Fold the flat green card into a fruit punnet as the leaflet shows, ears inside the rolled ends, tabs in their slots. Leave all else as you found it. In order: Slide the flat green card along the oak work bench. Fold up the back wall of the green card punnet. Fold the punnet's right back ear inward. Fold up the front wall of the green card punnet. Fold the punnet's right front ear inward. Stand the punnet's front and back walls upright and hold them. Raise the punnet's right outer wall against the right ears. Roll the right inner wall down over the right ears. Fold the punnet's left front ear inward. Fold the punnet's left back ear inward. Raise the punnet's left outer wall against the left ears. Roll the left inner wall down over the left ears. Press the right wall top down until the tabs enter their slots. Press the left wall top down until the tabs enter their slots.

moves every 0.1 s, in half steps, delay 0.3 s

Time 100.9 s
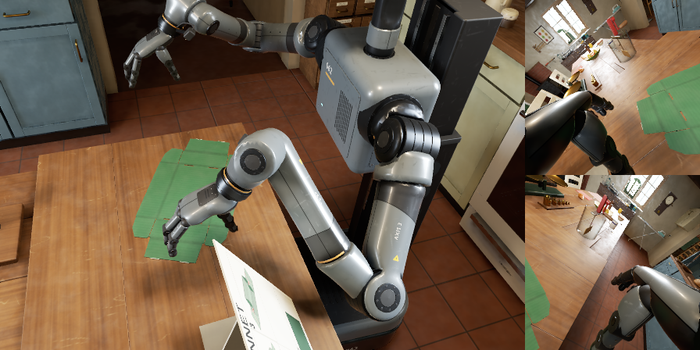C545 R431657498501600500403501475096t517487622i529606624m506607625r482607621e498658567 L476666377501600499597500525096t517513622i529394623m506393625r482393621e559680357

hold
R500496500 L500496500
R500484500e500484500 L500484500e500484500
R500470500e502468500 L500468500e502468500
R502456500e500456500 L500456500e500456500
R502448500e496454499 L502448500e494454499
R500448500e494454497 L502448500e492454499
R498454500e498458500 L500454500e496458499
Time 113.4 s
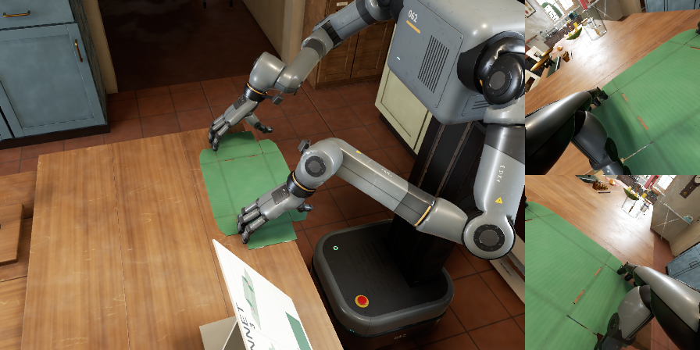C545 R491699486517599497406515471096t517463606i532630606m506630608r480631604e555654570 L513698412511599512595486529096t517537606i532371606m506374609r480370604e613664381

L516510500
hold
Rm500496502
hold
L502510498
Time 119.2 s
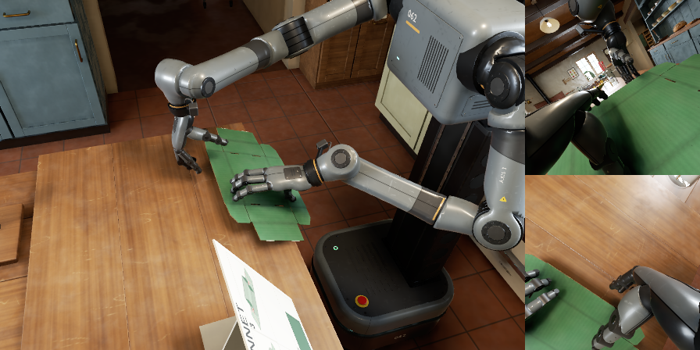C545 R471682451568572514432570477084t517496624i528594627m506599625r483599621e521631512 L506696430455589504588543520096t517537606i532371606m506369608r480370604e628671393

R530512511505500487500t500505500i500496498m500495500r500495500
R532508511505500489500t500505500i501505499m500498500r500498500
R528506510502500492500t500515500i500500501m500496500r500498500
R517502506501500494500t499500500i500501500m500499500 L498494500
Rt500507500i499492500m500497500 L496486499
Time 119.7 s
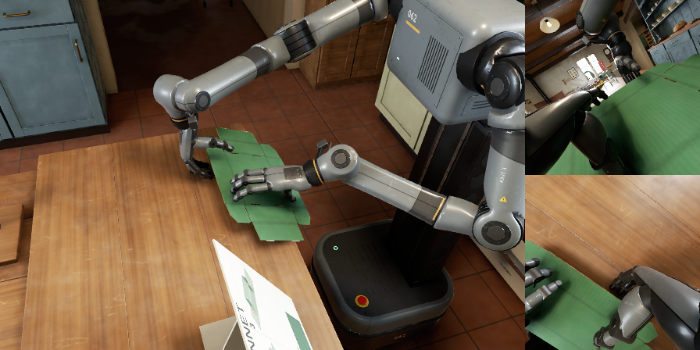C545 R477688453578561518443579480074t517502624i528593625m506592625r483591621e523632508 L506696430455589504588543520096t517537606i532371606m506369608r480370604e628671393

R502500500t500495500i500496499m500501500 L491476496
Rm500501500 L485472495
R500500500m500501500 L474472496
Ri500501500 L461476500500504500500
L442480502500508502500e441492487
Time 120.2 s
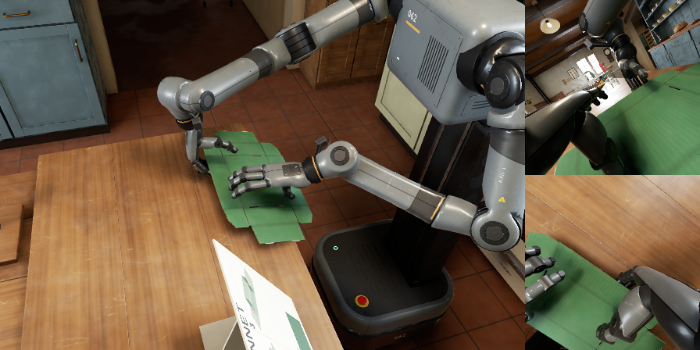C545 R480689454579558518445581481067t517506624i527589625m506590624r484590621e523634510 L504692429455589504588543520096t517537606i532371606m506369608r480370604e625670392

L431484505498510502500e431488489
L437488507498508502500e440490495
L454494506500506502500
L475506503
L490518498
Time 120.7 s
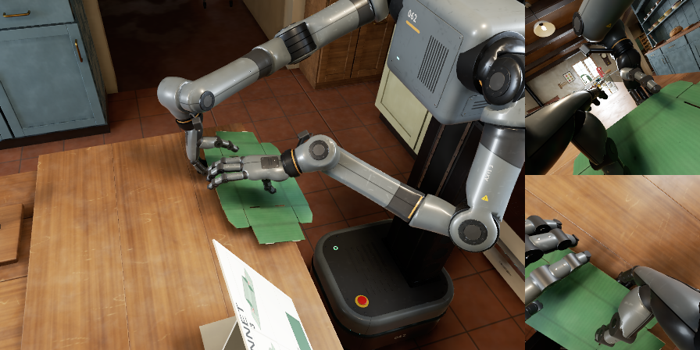C545 R480689454579558518445581481070t517504624i528590625m506590624r484590621e523633510 L489687430455589505589544514096t517537606i532371606m506369608r480370604e610668390

L497530497
L497538497
L498534500
Ri500498500 L500534500
Rm500499500 L500528498500500502500
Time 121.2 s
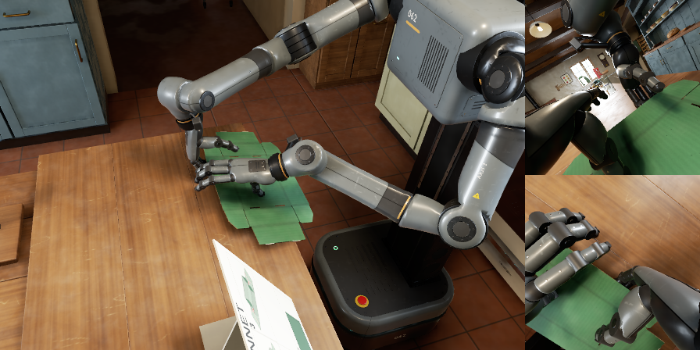C545 R480688454579558518445581481070t517504624i528591625m506590624r484590621e523633509 L485692430454589506589545513096t517537606i532371606m506369608r480370604e608669391

Ri500497500
Rm500498500
Ri500496500
R498498500500500502500m500498500
R502494502498504508500
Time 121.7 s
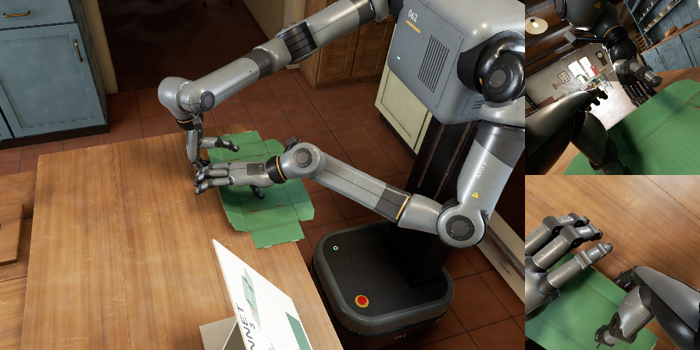C545 R480689454579558518445581481071t517504624i528591625m506591625r483591621e523633509 L485693431457590507590542512096t517537606i532371606m506369608r480370604e607668391

R505490507495506515500m500497500
R508486510493506521500i500496501r500498501e505532569
R510484508492504525500
R516484503492502527500
R520486500492500527500i500496500
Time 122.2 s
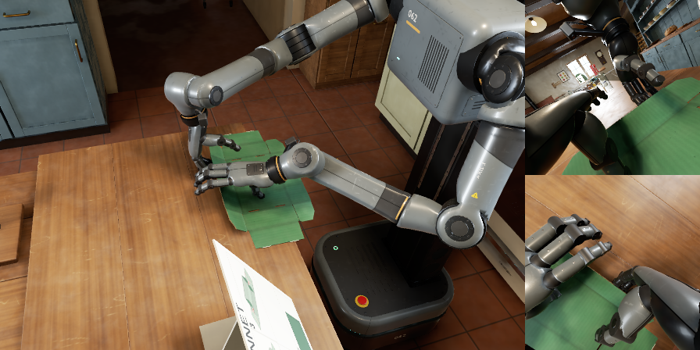C545 R481687455573567514436574481070t517504624i528591625m506591625r484590621e524639519 L485693431458590507590541512096t517537606i532371606m506369608r480370604e607668391

R523486499492500525500
R526488502493500523500
R528492502493500521500r500501499
R529496500493500521500
R531502501494500519500
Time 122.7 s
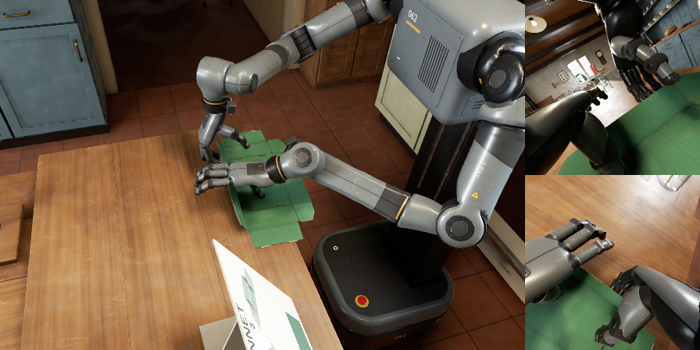C545 R486684456554584507420554476069t517504624i527589625m506590625r484589622e529646533 L485693431458590507590541512096t518537606i532371606m506369608r480370604e607669391

R533506501494498517500 Lt499499501
R532510503495498513500i500498500
R530514505498500510500 Lt498499501
R527516506499500506500i500499500
R523518505
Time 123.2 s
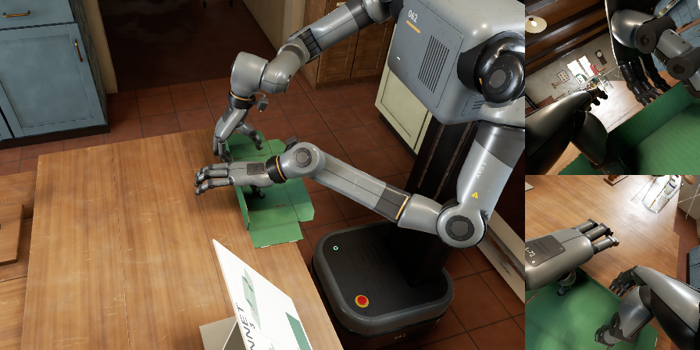C545 R494684457538592502411537473068t517504624i527589625m506589625r484590621e535652542 L485693431457590507590542512096t517537606i532371606m506369608r480370604e607669391

R515516505500500500500m500499500
R505510503500500500500i500501500m500499500
R498504502i500502500
R489498502500500498500
R470482504500500500500
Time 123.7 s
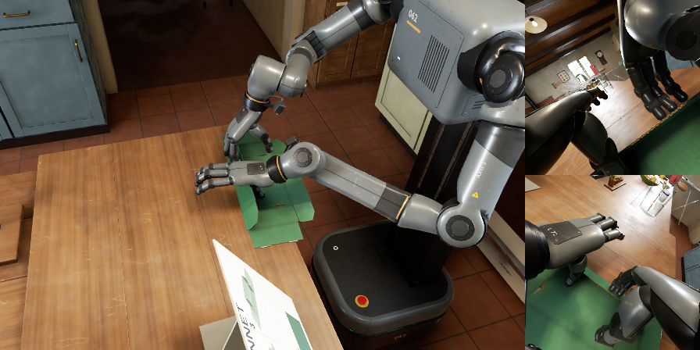C545 R499687458534594501410533473069t517504624i527588625m506591624r484590621e538654546 L485693431457590507590542512096t517537606i532371606m506369608r480370604e607669391

R454468506500500502500
R446472513499500506500
R444488522498500508500
R440504540497500512500
R439516554494500517500m500501500
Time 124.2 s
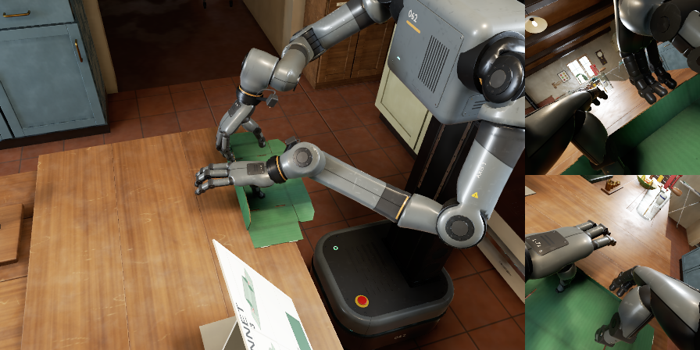C545 R493682459533595501409531472069t517504624i528590625m506590624r484590621e536652546 L485693431457590507590542513096t517537606i532371606m506369608r480370604e607669391

R448526558495500515500e521494552
R459528556497502512500e520494548
R473530547498502508500
R486532536
R492526527
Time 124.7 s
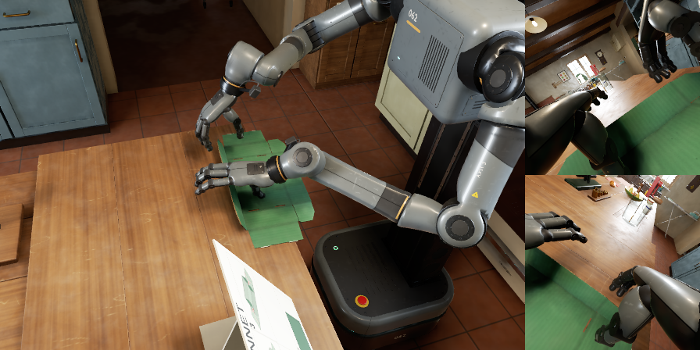C545 R477686473520598497406519472069t517504624i528590625m506590624r484590621e539649557 L485693431457590507590542512096t517537606i532371606m506369608r480370604e607668391

R496520520
R498514510
hold
hold
hold
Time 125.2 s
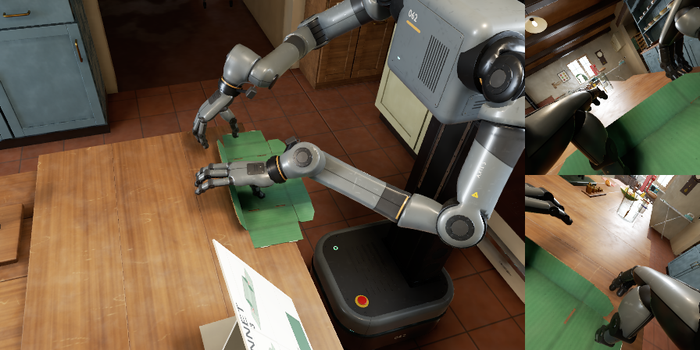C545 R475691480519598496406517472069t517504624i528590625m506590624r484590621e542650562 L485693431457590507590542512096t517537606i532371606m506369608r480370604e607669391

hold
hold
R497502497
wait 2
R496502499
hold
R500502500
R515504505500502500500
R530508511500504500500
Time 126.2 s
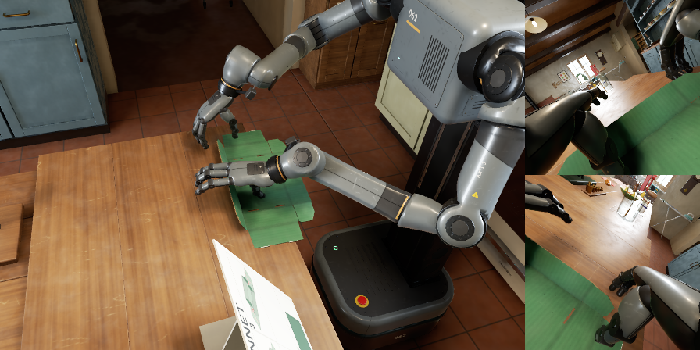C545 R475692480519598497406517472069t517504624i528590625m506590624r484590621e542650561 L485693431457590507590542513096t517537606i532371606m506369608r480370604e607669391

R538506513500504498500
R538502513
R537494510500502500500
R534490505
R531488497 Lt498498501
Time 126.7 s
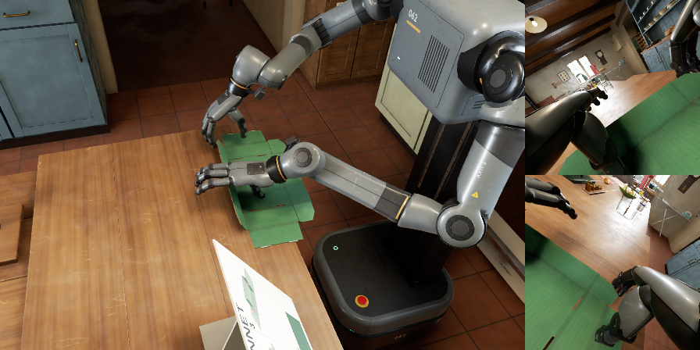C545 R483692482519598496405517474069t517504624i528590625m506590624r484590621e547651566 L485693431457590507590542512096t517537606i532371606m506369608r480370604e607669391

R529488488
R529492480
R526494475
R519496469i500499500
R514498464
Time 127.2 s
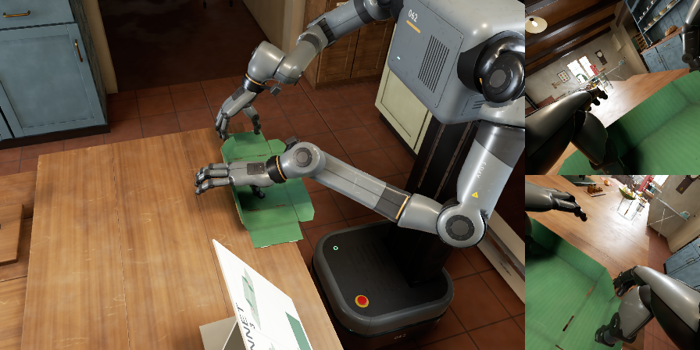C545 R492689481518598496405517475070t517504624i528590625m506590624r484590621e550652568 L485693431457590507590542512096t517537606i532371606m506369608r480370604e607669391

R508500463
R504502462
R496508462
R486510460 Lt499499501
R478514462
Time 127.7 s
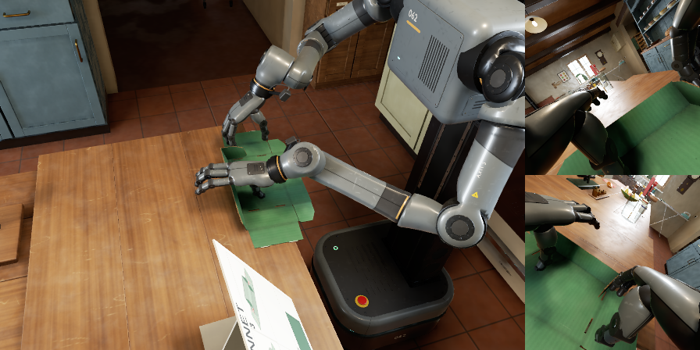C545 R496688473519598496405517475069t517504624i527590625m506590624r484590621e548655562 L485693431457590507590542513096t517537606i532371606m506369608r480370604e607669391

R472514469
R478512479
R490508490
R509498498i500501500e499496506
R528490504
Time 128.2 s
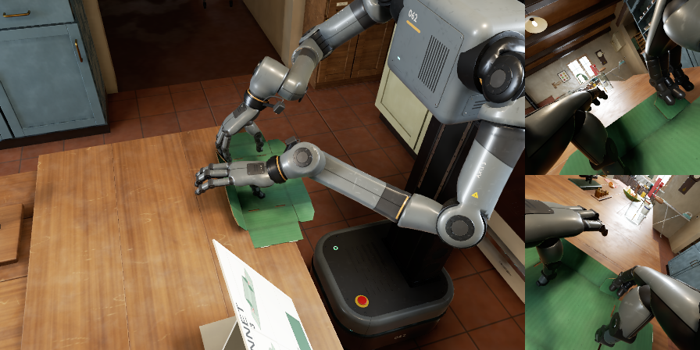C545 R492691464519598496405517475069t517504624i527589625m506590624r484590621e544656554 L485693431457590507590542513096t517537606i532371606m506369608r480370604e607669391

R546484506
R554482506
R548484505499500504500
R539486500496498509500
R531488497490496518500
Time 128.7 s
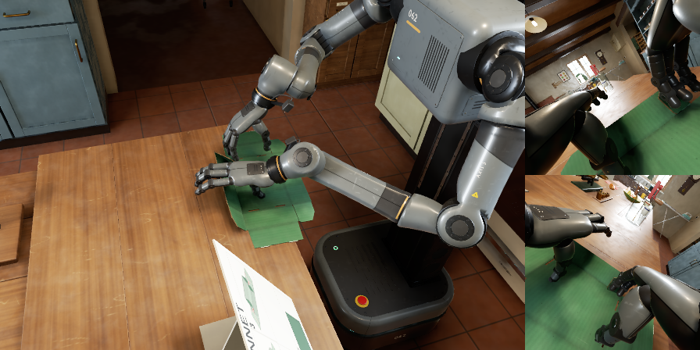C545 R501688465518598496405516475069t517504624i527590625m506590624r484590621e546656557 L485693431457590507590542512096t517537606i532371606m506369608r480370604e607669391

R528490496486494528500
R525492497485492531500
R523494497484492533500
R525498497484492533500e544498541
R529502498484492533500e549496539
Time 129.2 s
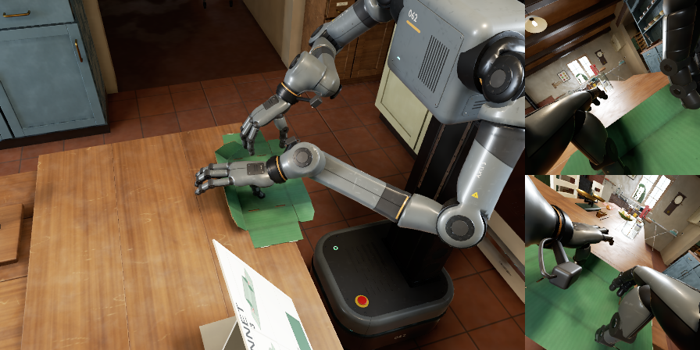C545 R509684465499599486405495470069t517504624i528590625m506590624r484590621e555658565 L485693431457590507590542513096t517537606i532371606m506369608r480370604e607669391

R533508501486490534500e557496539 Lt498498502
R536516504486490534500e561494538
R542522505486490534500e564494537
R542524503486488534500e559492531
R536524504490488528500
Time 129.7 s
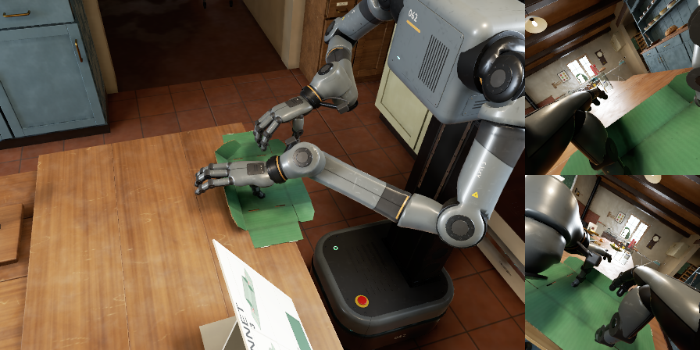C545 R517684465470591472415461466069t517504624i528590625m506590624r484590621e569657575 L485693431457590507590542512096t517537606i532371606m506369608r480370604e607668391

R528522502491490521500
R512516501495496511500
hold
R496502499
Lt499498502
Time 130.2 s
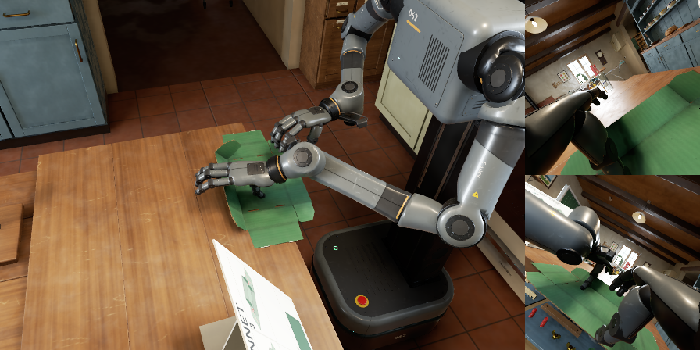C545 R526688465453579461429440464070t517504624i528590625m506590624r484590621e579655580 L485693431457590507590542513096t517537606i532371606m506369608r480370604e607669391

R498504500
R497520497
R497536495
R497546495
R495548495
R481536494
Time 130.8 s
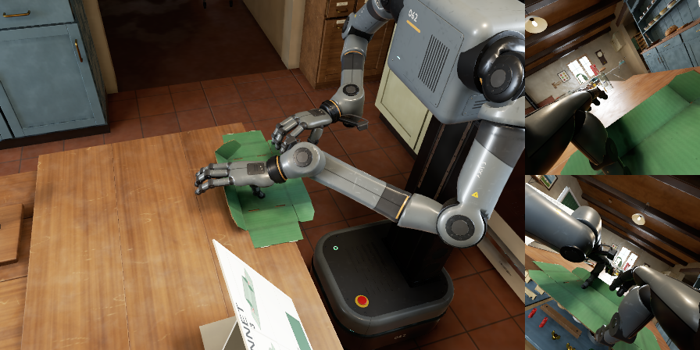C545 R525691465453579461429440464070t517504624i528590625m506590624r484590621e580656580 L485693431457590507590542513096t517537606i532371606m506369608r480370604e607669391

R467516491
R469502491
R480494496
R490484498e487494503
R495474497
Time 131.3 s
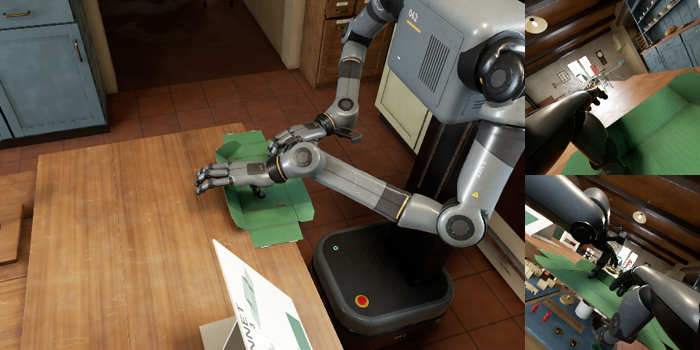C545 R521699464453579461429440464070t517504624i528590625m506590624r484590621e578659576 L485693431457590507590542513096t517537606i532371606m506369608r480370604e607668391

R496470499
R496470499
R497470497
R493470496
R487472495t500503500
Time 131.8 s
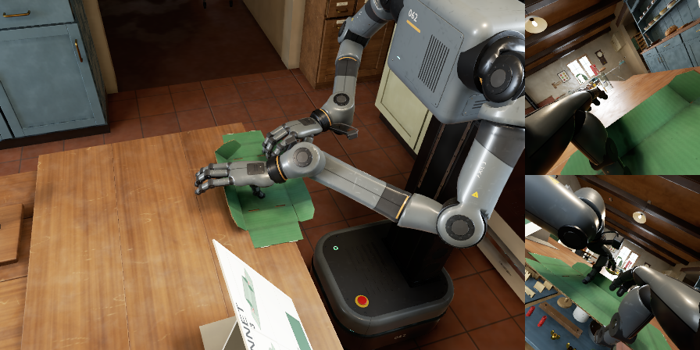C545 R520693463453579461429440464071t517502624i528590625m506590624r484590621e576657577 L485693431457590507590542513096t517537606i532371606m506369608r480370604e607668391

R481474494t500504500
R477478495
R475480492t500505500
R473484492e476496497
R469490491t500506500
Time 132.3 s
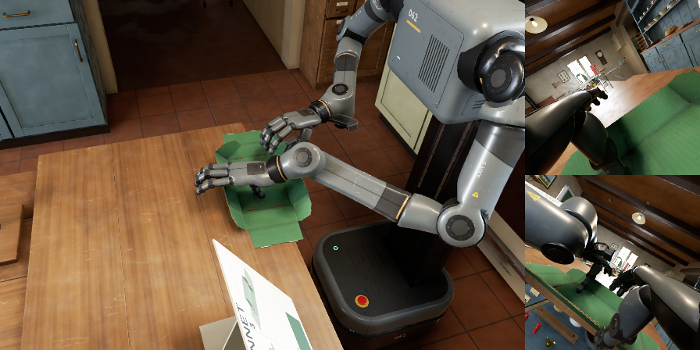C545 R517686462453579461429440464072t517501623i528590625m506590624r484590621e574657577 L485693431457590507590542513096t517537606i532371606m506369608r480370604e607668391

R467496491501498494500
R465500490503498488500t500506500
R465504490503500486500
R465506490503502486500t500506501
R465510490505500487500
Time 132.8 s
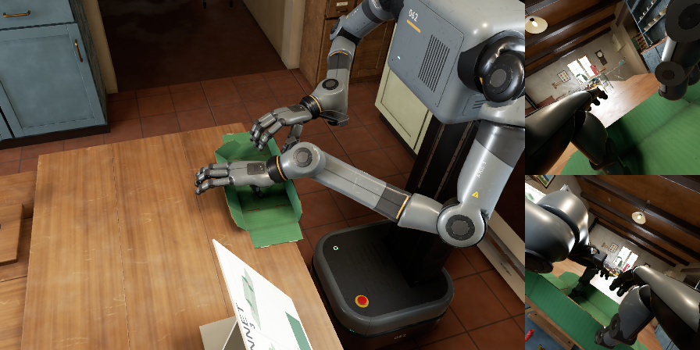C545 R510683460455581461427442463071t517502623i528590625m506590624r484590621e567656575 L485693431457590507590542512096t517537606i532371606m506369608r480370604e607668391

R467516491505500489500
R473516494502500490500
R480514496502500492500
R488508497
R494504499502502498500
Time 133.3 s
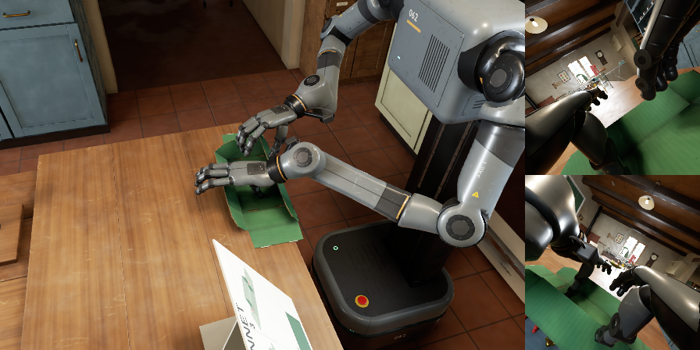C545 R502686458465587464421452462069t517504624i528590625m506590624r484590621e560656572 L485693431457590507590542513096t517537606i532371606m506369608r480370604e607668391

R505494505505512497500
R516484512510522492500t499503500e495508487
R528478521515528489500e494512482
R535476528517528489500t499500500
R533484536512518492500
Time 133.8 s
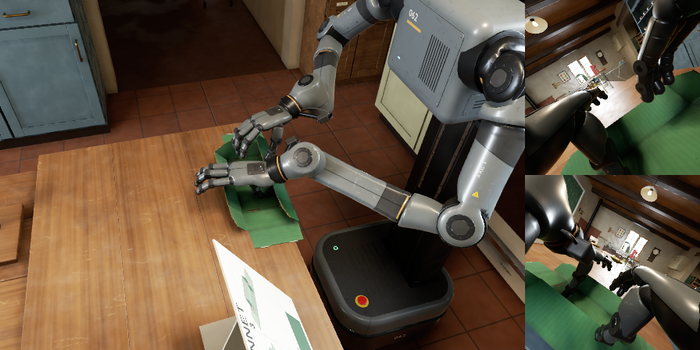C545 R501686459468589467418456463068t518506624i528590625m506590624r484590621e559656571 L485693431457590507590542513096t517537606i532371606m506369608r480370604e607668391

R531496544507508495500t499498500
R527508553t500497500
R524514559500502500500
R514518556e534460557
R506520548e524458548
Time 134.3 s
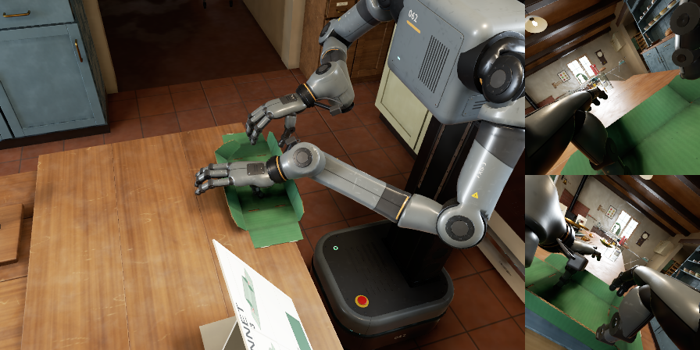C545 R510681468470594482409466475067t516506624i528590625m506590624r484590621e561657571 L485693431457590507590542513096t517537606i532371606m506369608r480370604e607669391

R495524540
R487528532
R487528524
R488520516
R492514508502500500500
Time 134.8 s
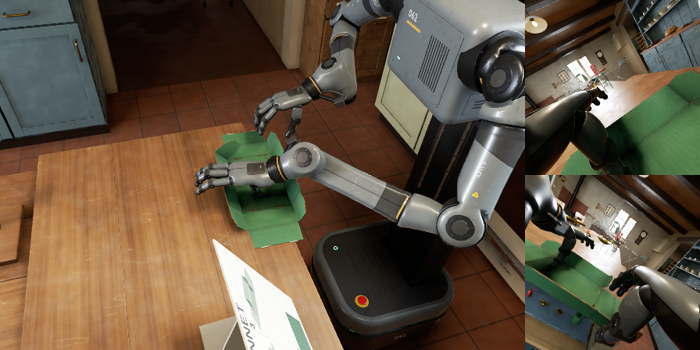C545 R513686483469594482409466476070t517504624i528590625m506590624r484590621e571646586 L485693431457590507590542512096t517537606i532371606m506369608r480370604e607669391

Lt498497502
hold
hold
R480504496
R463506492
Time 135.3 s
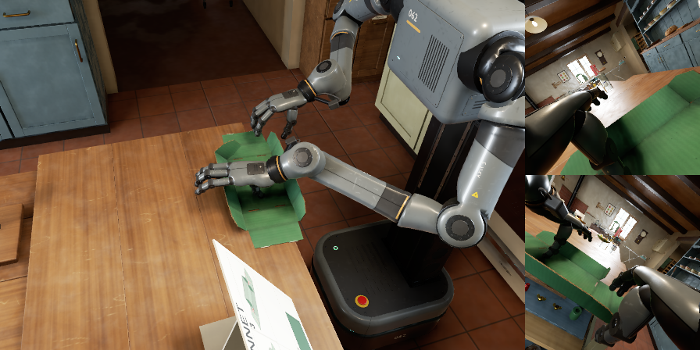C545 R511690486469594483409466476070t517504624i528590625m506590624r484590621e572645587 L485693431457590507590542513096t517537606i532371606m506369608r480370604e607668391

R453504490 Lt499498502
R453500490e470500489
R457492488
R464486486
R470486479
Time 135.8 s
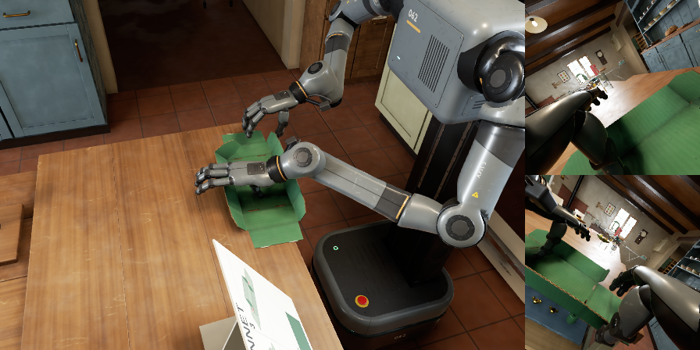C545 R503690484469594483409466476070t517504624i528590625m506590624r484590621e567646584 L485693431457590507590542513096t517537606i532371606m506369608r480370604e607669391

R475488472
R481490467
R485492464t500501499
R494496464
R500500461t501502500i500498500m500499500
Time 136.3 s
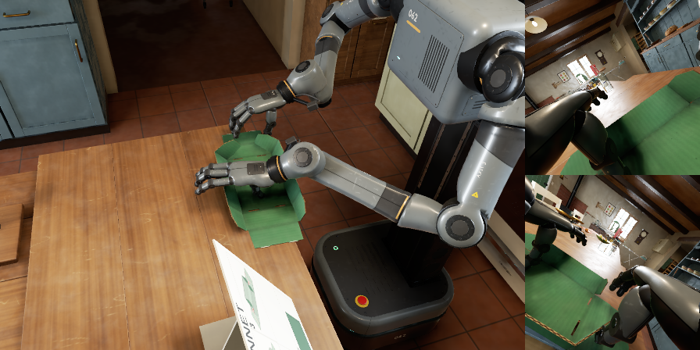C545 R496687479469594483409466476071t516503624i528590625m506590624r484590621e560649579 L485693431457590507590542513096t517537606i532371606m506369608r480370604e607669391

R506502462t501506501i500497500m500498500
R512502464t501504501m500499500e489516475
R519506469t500502500i500499500
R525510473t500499500i500501500
R529514480t500495500i500502500m500501500
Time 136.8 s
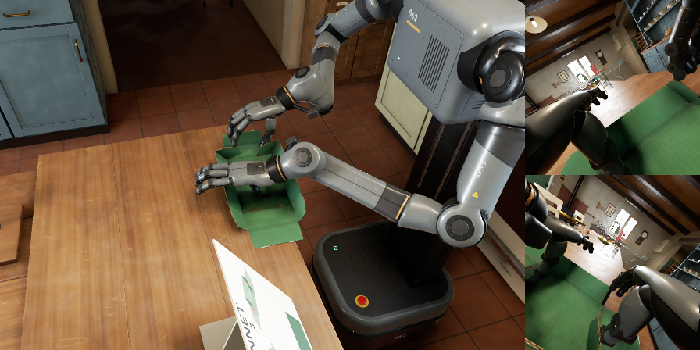C545 R497686469469594483409466476064t517508624i527588625m506589624r484590621e556654570 L485693431457590507590542513096t517537606i532371606m506369608r480370604e607669391

R532514487t500495500i500502500
R522512493t500495499
R508506493498498498500t500500499i500499500m500499500r500498500
R488496491497492497500t500503500i500497500
R472490486493486494500t501510501i500494500m500496500r500495500
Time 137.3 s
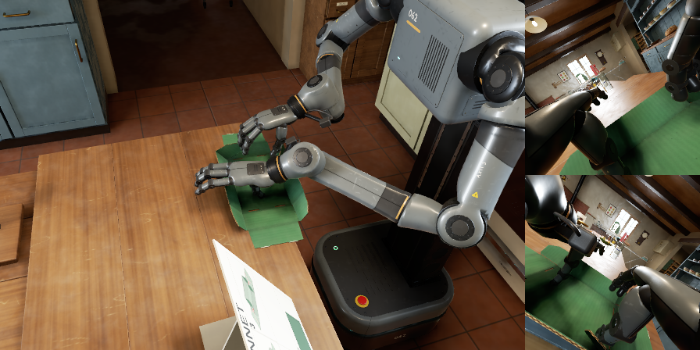C545 R504689464469593483409465476069t517504624i527589625m506589624r484590621e559658567 L485693431457590507590542513096t517537606i532371606m506369608r480370604e607669391

R459488481490480492500t501519500i499489500m500493500
R450488477488476491500t501519499i499489500m500493500r501494500e462466512
R438492474486474491500t501521497i499487499m500491499e455462508
R428496474486474489500t499494500i500501500m500497500r500496500
R425498477487476487500r500497500
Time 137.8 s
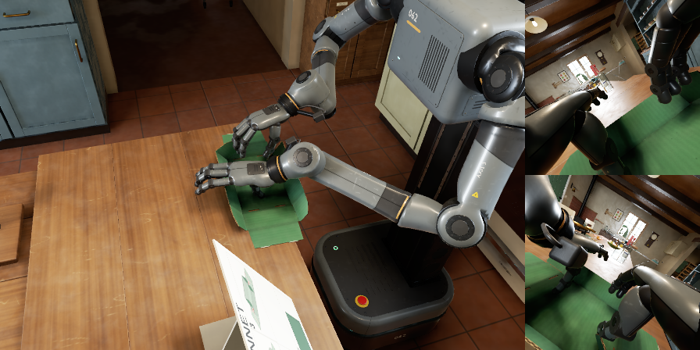C545 R498687460477593472412468465045t517520624i526579625m506583625r484585621e553654569 L485693431457590507590542513096t517537606i532371606m506369608r480370604e607669391

R431500479489482485500t499486501
R446508484493490486500
R465522490499496487500
R482534496503500488500
R492534498502500492500
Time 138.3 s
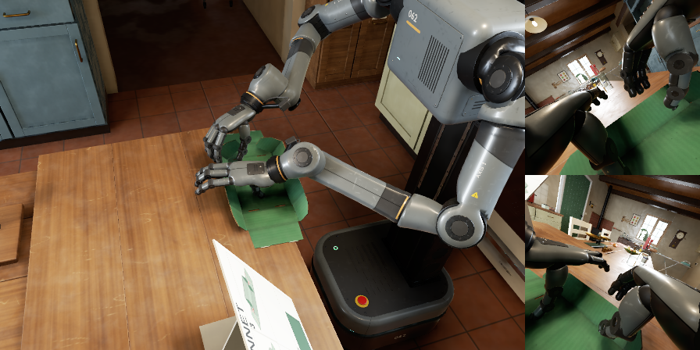C545 R481687454495592460416474453049t517514623i527580625m506580624r484580621e541645567 L485693431457590507590542513096t517537606i532371606m506369608r480370604e607669391

R506524501
R521512505500500502500
R529502508498500508500
R531498509497500514500
R527498508496500520500e544526516
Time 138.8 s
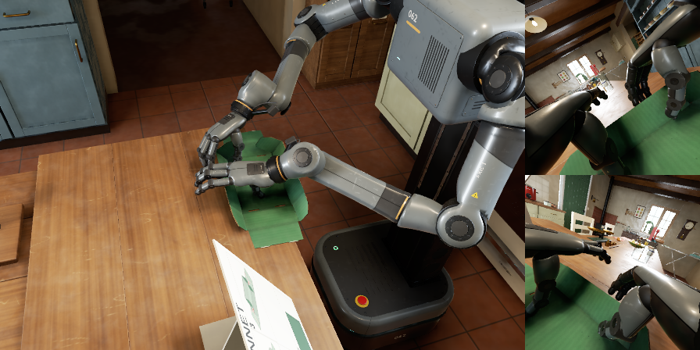C545 R482693454499592461415479452050t517513623i527580625m506580624r484580621e541646565 L485693431457590507590542513096t517537606i532371606m506369608r480370604e607669391

R521502507496500520500
R511506505495500515500
R503512503496500509500
R498518502499500506500
R496520499
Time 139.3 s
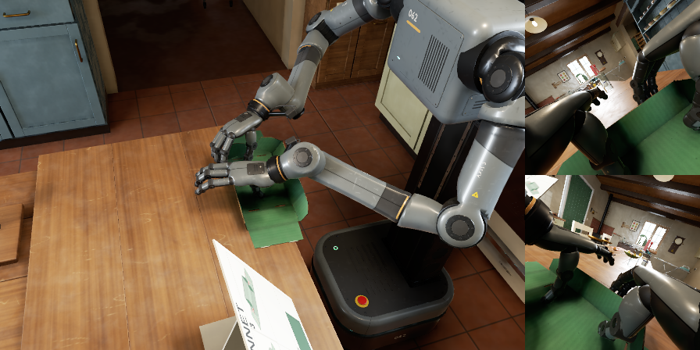C545 R488692456486589457419465453050t517513623i527581625m506580624r484580621e552652569 L485693431457590507590542513096t517537606i532371606m506369608r480370604e607669391

Lt499497503
Ri500499500
R497512497
Ri500498500
L497520495
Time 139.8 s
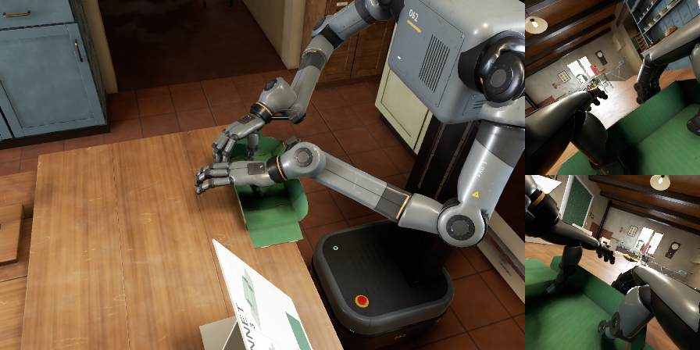C545 R488694457483589457420462453049t517514623i527581625m506580624r484580621e554654569 L485693431457590507590542512096t517537606i532371606m506369608r480370604e607669391

Rt500498501 L498512498
L500502498
L500494498
Rt500498500 L500484500t500499501
L511466505499504506500
Ri500499499 L527452508499508504500t500501499e515488470
